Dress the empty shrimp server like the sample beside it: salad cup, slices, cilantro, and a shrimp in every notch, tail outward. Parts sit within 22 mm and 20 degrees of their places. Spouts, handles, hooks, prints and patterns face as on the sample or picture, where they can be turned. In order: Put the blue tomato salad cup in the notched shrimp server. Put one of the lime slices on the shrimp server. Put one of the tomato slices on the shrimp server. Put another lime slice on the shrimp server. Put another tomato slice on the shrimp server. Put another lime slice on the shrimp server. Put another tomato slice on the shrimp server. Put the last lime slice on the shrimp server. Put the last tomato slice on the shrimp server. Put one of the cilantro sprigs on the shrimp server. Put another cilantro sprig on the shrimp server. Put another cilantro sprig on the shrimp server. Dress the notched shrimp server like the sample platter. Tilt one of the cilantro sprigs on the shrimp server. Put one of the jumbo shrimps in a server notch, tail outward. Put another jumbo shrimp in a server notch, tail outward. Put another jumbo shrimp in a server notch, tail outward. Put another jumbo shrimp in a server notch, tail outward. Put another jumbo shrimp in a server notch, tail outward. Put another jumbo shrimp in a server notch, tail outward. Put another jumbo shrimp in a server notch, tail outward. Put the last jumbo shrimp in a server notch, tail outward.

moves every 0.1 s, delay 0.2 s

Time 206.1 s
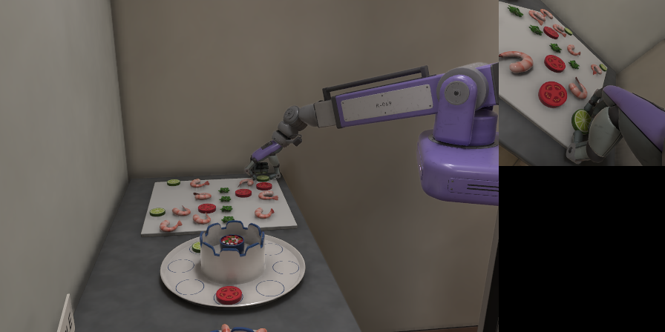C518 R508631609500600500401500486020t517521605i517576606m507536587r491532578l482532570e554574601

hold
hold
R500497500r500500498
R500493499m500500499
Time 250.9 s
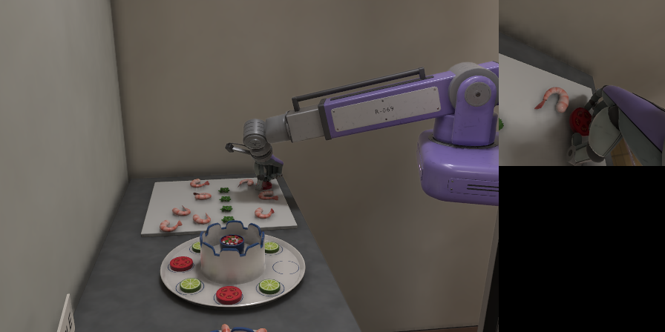C518 R509628589500600500537500593025t516517607i516579606m507535584r491531577l482532569e526571556

R505485439500495500500
R505488435499494500500l501500500
R505492433499493500500
R505494432499493500500
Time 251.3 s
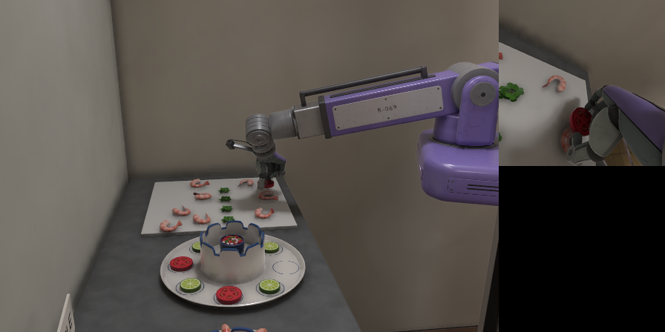C518 R510622569500600501532499595024t516518607i516579605m507535584r491531576l482532568e530566537

R505496431499492500500
R505498432499492499500
R505499432499492499500
R505500432499492500500i500499500
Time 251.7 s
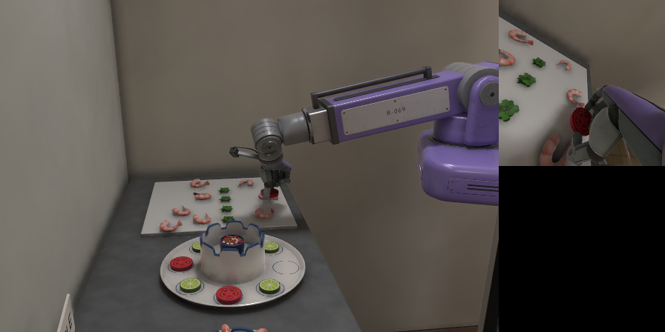C518 R512620543499600501523499597024t516518606i516579605m507535584r491530576l482532568e534565516

R505500432499492500500
R505501432498491500500
R505503432498492500500
R505504432499492500500
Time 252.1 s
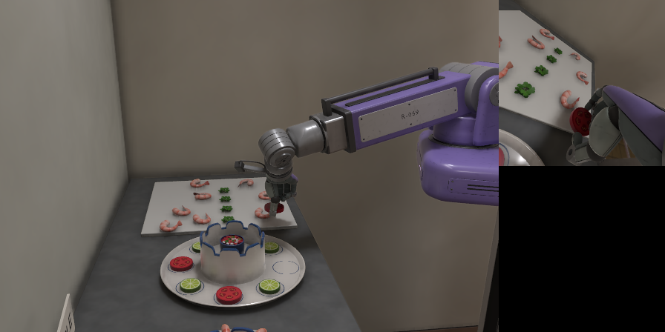C518 R514620516500600502512499599024t516518606i516579605m507535584r491530576l482532568e538565494

R505507433499493499500
R505509436499494499500
R504511443499495500500
R503513452499496500500
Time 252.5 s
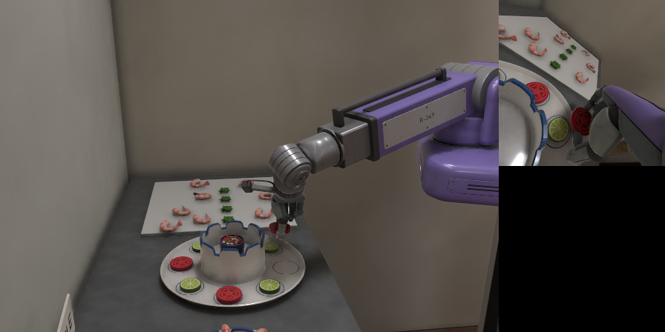C518 R516622490500600501502499600024t516518606i516579605m507535584r491530576l482532568e540567472

R502516467
R501518481498498499500
R501515492
R500509498499499500500
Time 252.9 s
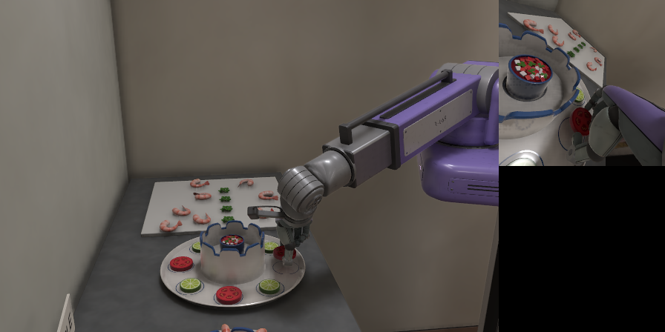C518 R517627473500600501498499600024t516518606i516579605m507535584r491530576l482532568e541572460

R500504500
hold
hold
R501499501
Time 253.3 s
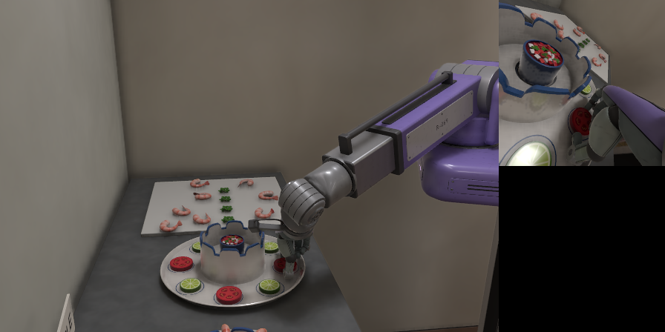C518 R517631471500600500496500600024t516518606i516579605m507535584r491530576l482532568e541574459

R501498501r500500499
Rt500499500i500501500r500500499l499500500
Rr499500500l499500500
Rt500498500i500502501r500500501l501500500
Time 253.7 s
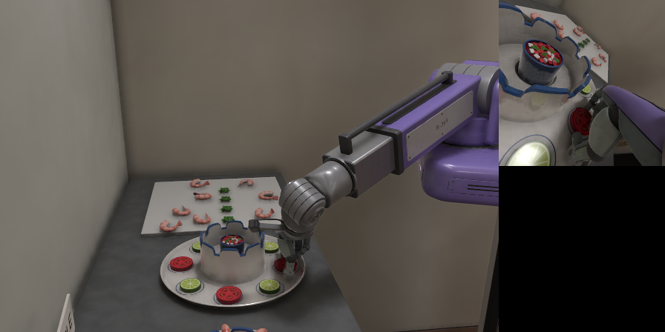C518 R517631471500600500496500600024t516518606i516579605m507535584r491530576l482532568e541574459

Rt499498501i499502502r500500501l501500500
Rt499496503i499503505r501500500
Rt499496503m500500501l500500501
Rr500501500l500500502
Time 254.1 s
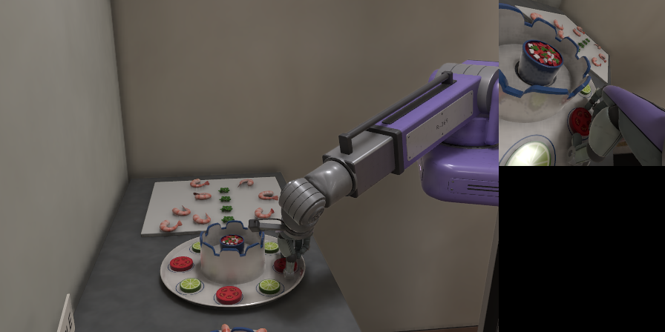C518 R517631471500600500496500600028t515516607i515581608m507535584r491530577l482532568e541574459

R500496501t500497501
R500490501t500498501i499503502
R500483501m500501501
R500480501i500501500r500500501
